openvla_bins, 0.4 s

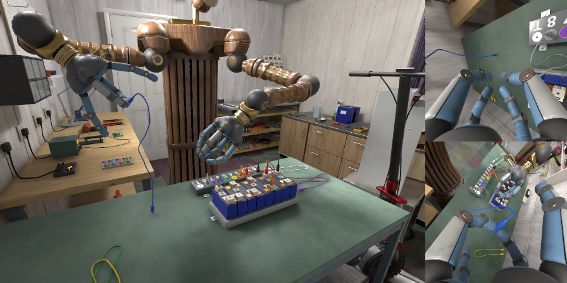R -262 -113 643, 67 60 43, 30 30 -90, 6, tips 0 -12 163, 115 0 177, 0 13 163, -115 0 177. L -27 53 774, -69 73 4, 27 20 94, 30, tips 0 25 179, 25 0 179, 0 -24 179, -25 0 179. Base. Camera 529, 1 -94 -33

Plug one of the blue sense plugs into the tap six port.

168 189 162 128 128 128 0 128 128 128 128 128 128 128 128 128 128 128 128 127 129 129 128 128 128 39 128 128 128 128 128 128 128 128 128 128 128 128 128 128 128
